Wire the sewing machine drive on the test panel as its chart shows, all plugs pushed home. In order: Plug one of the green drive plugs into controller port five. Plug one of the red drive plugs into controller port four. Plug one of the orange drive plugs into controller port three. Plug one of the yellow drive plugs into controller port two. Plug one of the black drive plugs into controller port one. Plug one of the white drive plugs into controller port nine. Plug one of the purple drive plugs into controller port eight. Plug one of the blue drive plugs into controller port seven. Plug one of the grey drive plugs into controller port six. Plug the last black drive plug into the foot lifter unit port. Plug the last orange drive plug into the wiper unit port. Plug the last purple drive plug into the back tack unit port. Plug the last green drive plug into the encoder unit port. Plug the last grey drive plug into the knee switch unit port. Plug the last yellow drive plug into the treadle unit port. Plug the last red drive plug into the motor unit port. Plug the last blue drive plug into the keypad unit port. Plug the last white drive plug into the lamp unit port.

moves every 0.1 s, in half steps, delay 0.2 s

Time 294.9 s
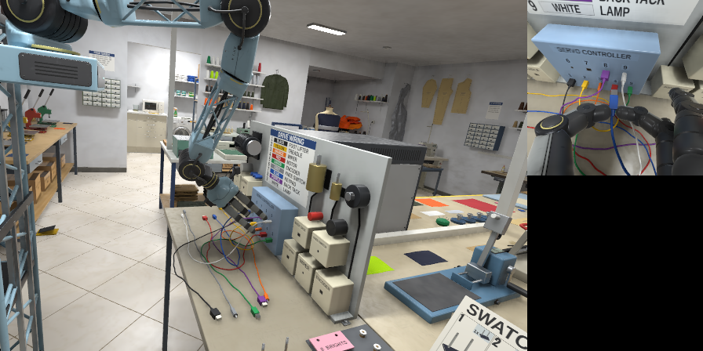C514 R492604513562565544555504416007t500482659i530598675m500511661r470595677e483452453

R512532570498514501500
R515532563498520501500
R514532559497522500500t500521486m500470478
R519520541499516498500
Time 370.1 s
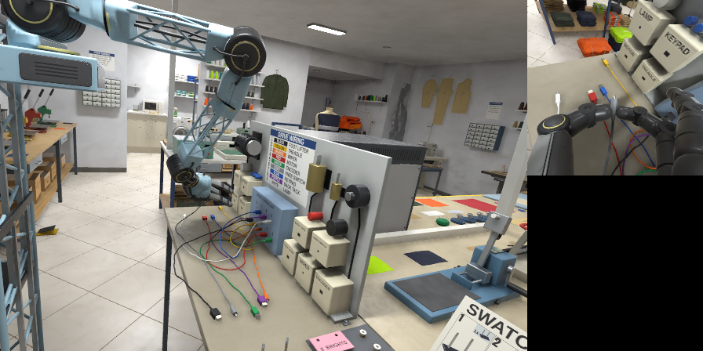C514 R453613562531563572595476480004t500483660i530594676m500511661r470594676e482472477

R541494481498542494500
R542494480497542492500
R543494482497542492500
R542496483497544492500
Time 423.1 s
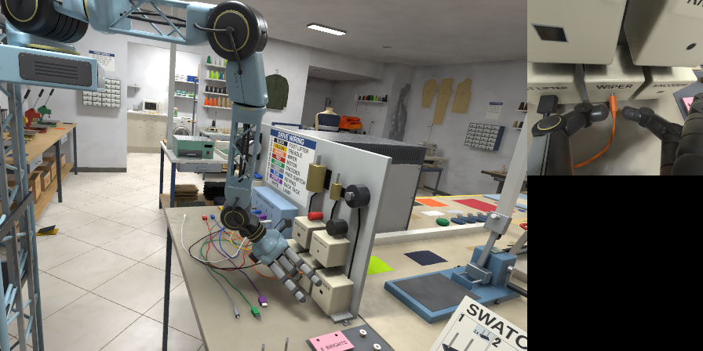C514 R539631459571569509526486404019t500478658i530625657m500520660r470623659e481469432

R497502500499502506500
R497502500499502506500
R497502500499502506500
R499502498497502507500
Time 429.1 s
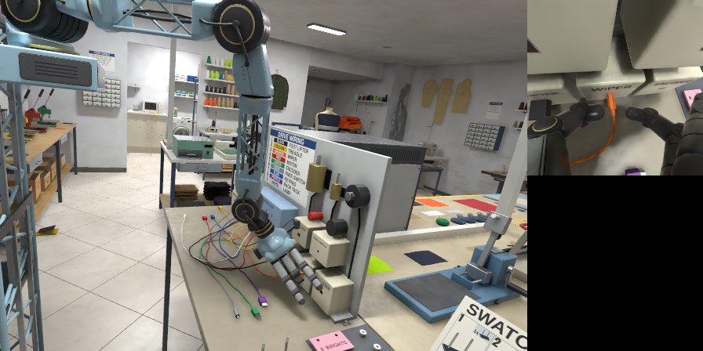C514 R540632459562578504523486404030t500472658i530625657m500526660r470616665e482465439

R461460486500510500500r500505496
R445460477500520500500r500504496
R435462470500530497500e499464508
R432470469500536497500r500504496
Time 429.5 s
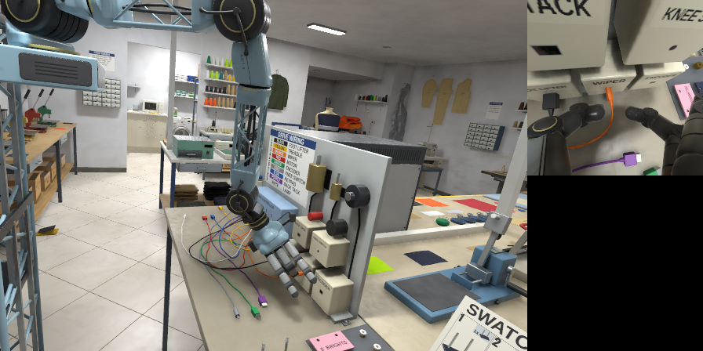C514 R534626457562578501518486403030t500472658i530625657m500526660r470621660e482459438

R443476474499540498500
R460484481499540498500
R476490490498540497500
R487496495498540497500
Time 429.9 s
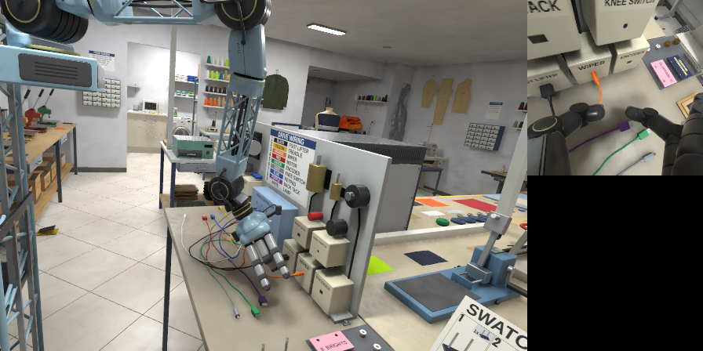C514 R522620451562577486493487401030t500472658i530625657m500526660r470621660e482453440

R492500499498540497500r500505496
R497502500498540497500
R497502500499540498500
R497502500497542500500r500501499
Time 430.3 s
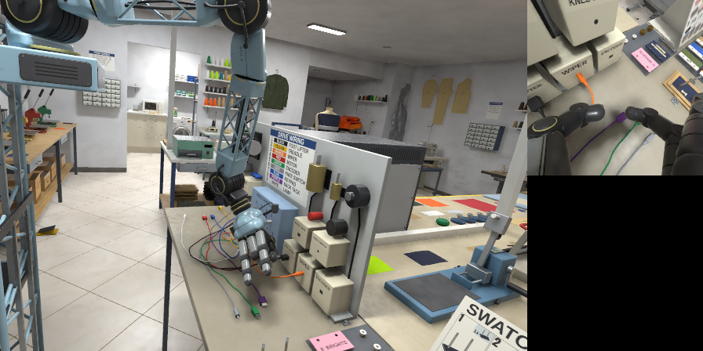C514 R519619449557576469467487407030t500472658i530625657m500526660r470623658e483453445

R497502500497542500500
R498502501496540498500
R500502500498538497500
R498502501498540497500
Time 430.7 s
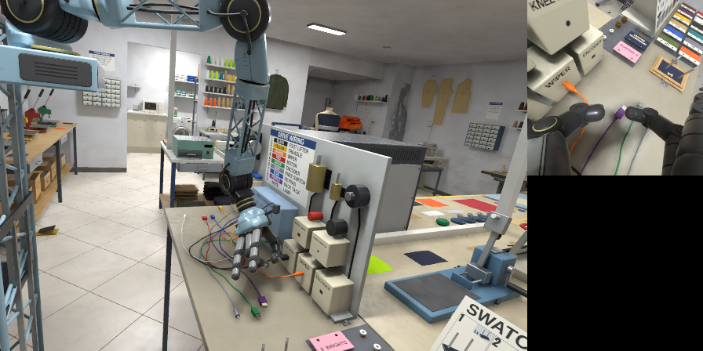C514 R518619449547575454442487420030t500472658i530625657m500526660r470625656e483455450

R498502497497540500500
R496504498497540500500
R496510498497538500500
R495520496497538500500
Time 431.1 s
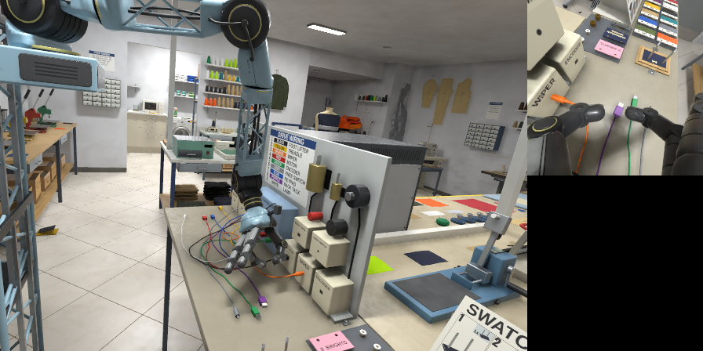C514 R518619448534574441422487439030t500472658i530625657m500526660r470625656e484458453

R492532496497538500500
R487544492497538500500
R485552493497532500500
R488548494497524500500
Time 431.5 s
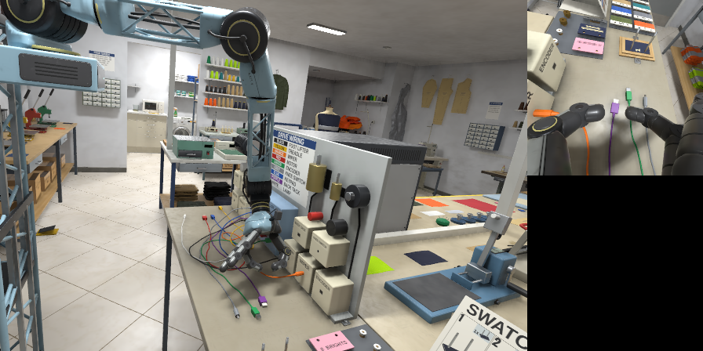C514 R516624447517572433408487462030t500472658i530625657m500526660r470625656e484466454

R489536495497516500500
R495520496499510498500
hold
hold
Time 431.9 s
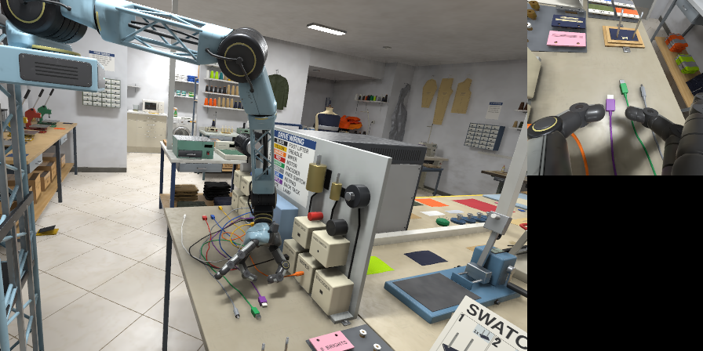C514 R514633446506571430403487478030t500472658i530625657m500526660r470625656e483478454

R500498500
hold
R500502500
R502512496
R504526492
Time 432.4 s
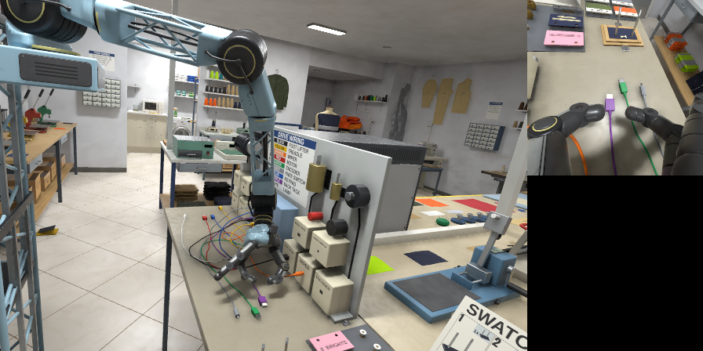C514 R513633446506571430403487479030t500472658i530625657m500526660r470625656e483479454

R506536491
R504540492
R504534495
R500528497
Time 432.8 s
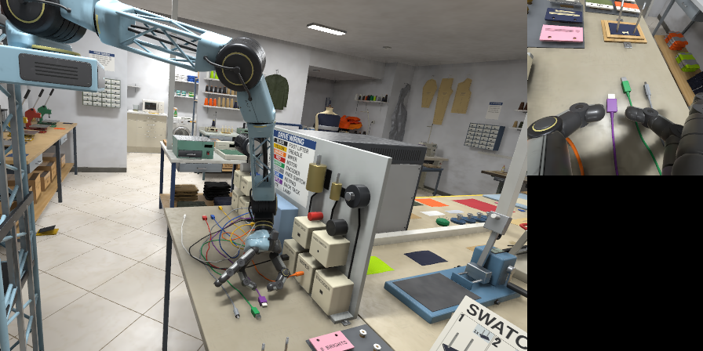C514 R514639444506571430403487479030t500472658i530625657m500526660r470625656e483483454

R500516500
hold
hold
hold
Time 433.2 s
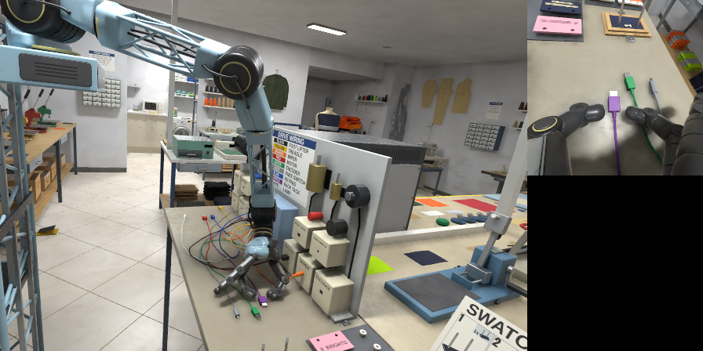C514 R515643444506571430403487479030t500472658i530625657m500526660r470625656e482488454

Rt500503500m500496500
Rt500505500m500495500
R502502499m500495500
Rt500504500m500495500
Rt500503500m500495500
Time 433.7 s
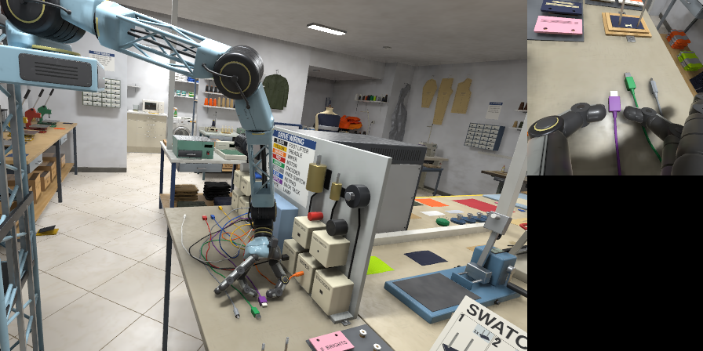C514 R515643444506571430403487478024t500475658i530625657m500522660r470625656e482488454

Rt500503500m500495500
Rt500503500m500495500
Rt500504500m500495500
Rt500502498i500499500m500495497r500499501
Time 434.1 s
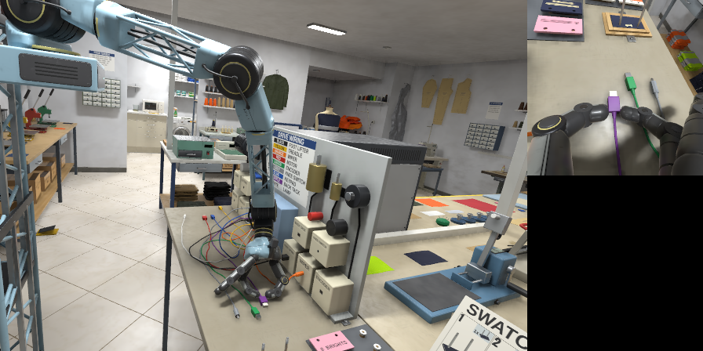C514 R515643444506571430403487478016t500478658i530625657m500517660r470625656e482489454

Rt500503498i500498502m500494497r500496503
Rt500503498i500497502r500496504
Ri500495504r500496504
Rm500494498r500496503
Rt500504498i500496503r500498502
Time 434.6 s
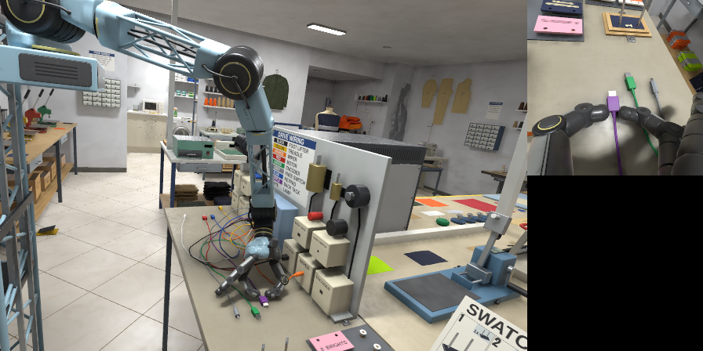C514 R515643444506571430403487478013t500479658i530623658m500515660r470622659e482489455

Ri500496503m500493497
hold
Rt500505497i500497503m500491496r500501499
hold
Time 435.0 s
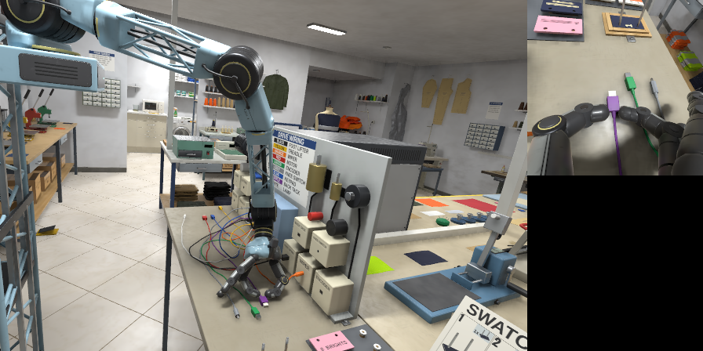C514 R515643444506571430403487478013t500479658i530618662m500515660r470618663e482489455

R499496498t500506497i500497502m500490495
R499490498
R502478499t500508496m500488494r500501499
R503468500i500498501m500487494
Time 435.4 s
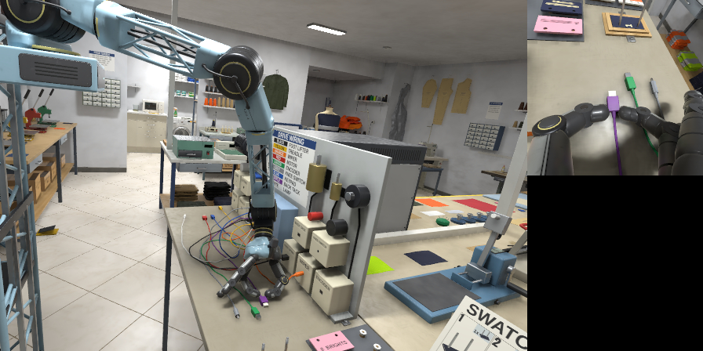C514 R515643444506571430403487478013t500479658i530615665m500515660r470616664e482488454

R501462502
R500462500t500509495i500497502m500485492r500502498
R500466500
R500474500t500511495i500497502m500484491r500502498
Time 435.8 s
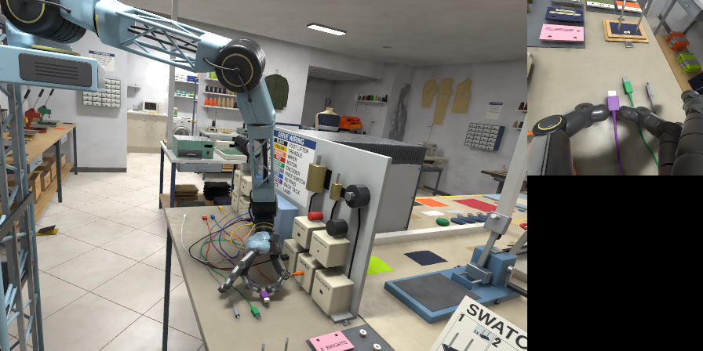C514 R515638444506571430403487478013t500479658i530612666m500515660r470614666e483483454

R499486498
R500494500t500511494i500497502m500482490r500504497
hold
Rt500512493i500498502m500481489r500504497
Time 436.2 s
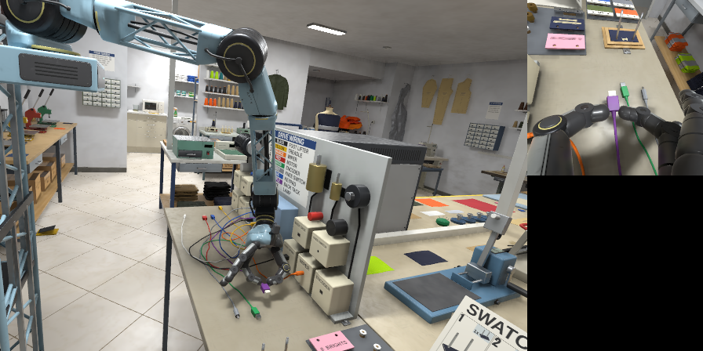C514 R515632444506571430403487478013t500479659i530609668m500515661r470610669e483478453

hold
R500498500t500513493i500497501m500480488r500502498
R500490500500494500500t500514492i500498501m500479487r500502498
R501482502500488500500
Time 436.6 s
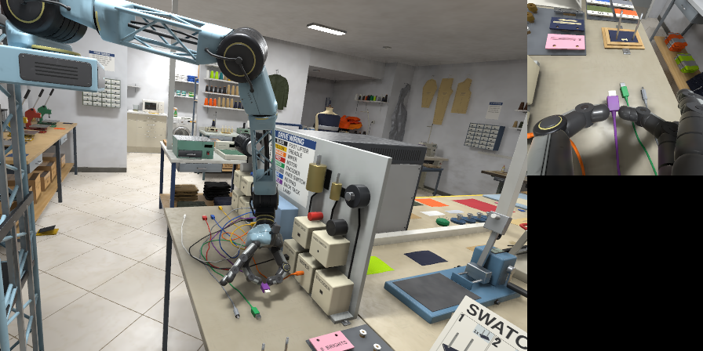C514 R515632444506571430403487479013t500479659i530607670m500515661r470611668e483478453

R502470506500478500500i500498501m500478486r500503498
R503460508500470500500t500515491m500477486
R504452509500464500500
R504448509500462500500t500516490i500498501m500476484
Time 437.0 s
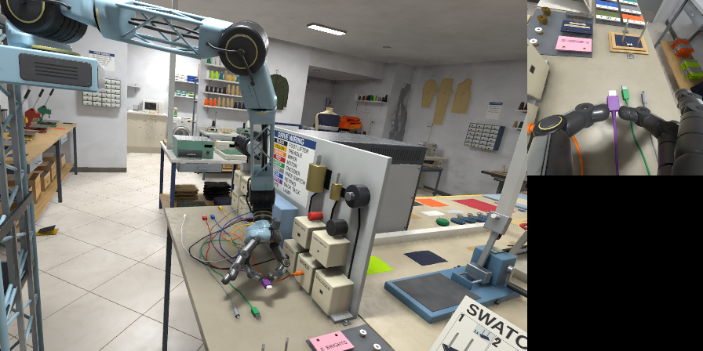C514 R515628445514571431406487468013t500479659i530605671m500515661r470608670e484473454

R504448509500460500500e499436506
R502450510500460500500i500497502m500475483r500500499e497438500
R502454510500460500500t500517489m500474483
R502460513500458500500
